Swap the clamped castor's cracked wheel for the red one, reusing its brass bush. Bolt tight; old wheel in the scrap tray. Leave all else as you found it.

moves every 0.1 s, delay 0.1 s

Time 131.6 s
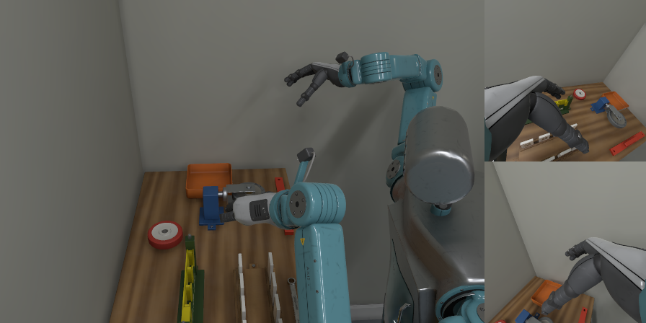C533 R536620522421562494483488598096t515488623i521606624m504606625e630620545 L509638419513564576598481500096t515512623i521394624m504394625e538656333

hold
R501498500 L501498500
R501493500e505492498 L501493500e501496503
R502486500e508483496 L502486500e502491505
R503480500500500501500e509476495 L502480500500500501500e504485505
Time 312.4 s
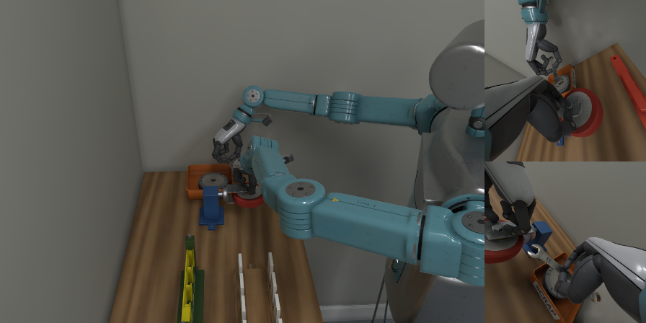C533 R489690543501599489409496458003t518534607i519557608m506545563e577642540 L506692509500600500550500413005t517467606i518438609m506457574e531635417

L501500510t501500500
L486500500
L481500491
L486500487
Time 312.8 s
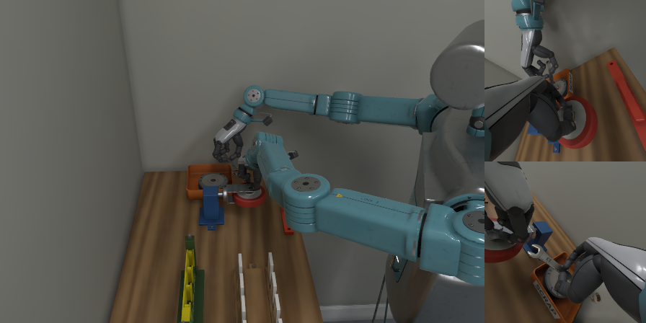C533 R490690543501599489409496458003t518534607i519557608m506545563e577642540 L506692512501600500549500413005t521468607i518439608m506457574e532635419

L494501487t495498499e492496487
L510501498
L519500508
L514500513t501500500
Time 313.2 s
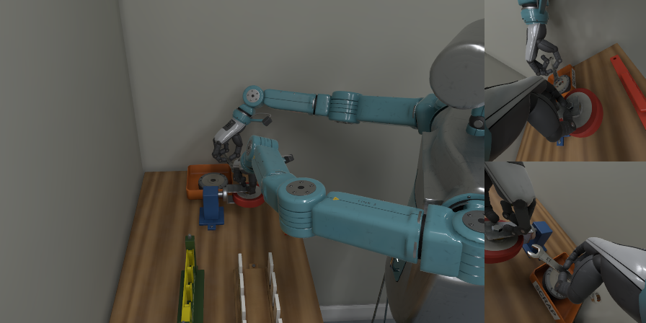C533 R489690543501599489409496458003t518534607i519557608m506545563e577641540 L506692509500600500550500413005t517467606i518438608m506457574e531634417

L501501510t501500500
L486500500
L481500491
L486500487
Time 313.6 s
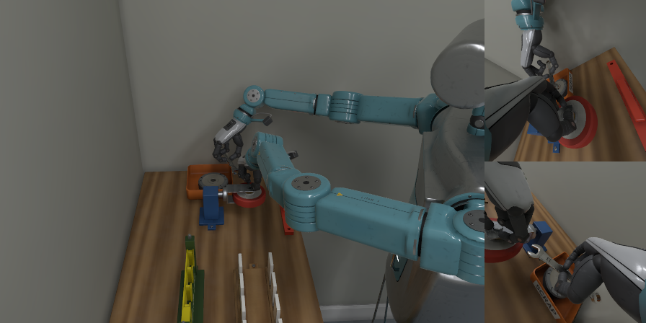C533 R490690543501599489409496458003t518534607i519557608m506545563e577641540 L506692512501600500549500413005t521468607i518439608m506457574e533635420

L494501487t495498499
L510501499
L519500508t499499500
L514499513
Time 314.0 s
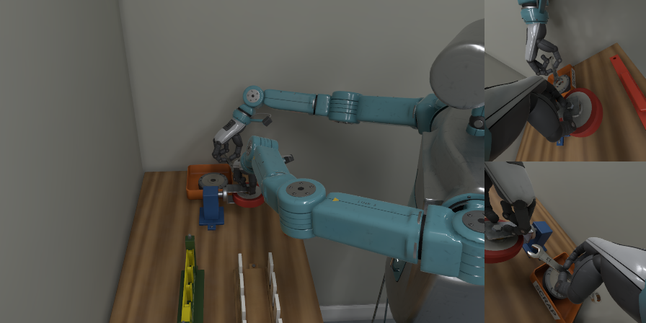C533 R489690543501599489409496458003t518534607i519557608m506545563e577641540 L505692509500600500550500413005t517467606i518438609m506457574e531635417

L501500510
L486500500t501500500
Ri501496498 L481500492
L484500489
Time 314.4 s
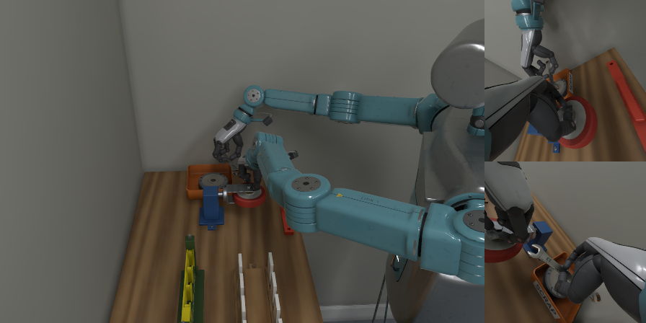C533 R490690543501599489409496458003t518534606i519557608m506545563e577641540 L506692512501600500549500413005t521467607i518439608m506457574e533635420

L489500488t494499500
Lt493500500
Lt492502500
Lt491503500
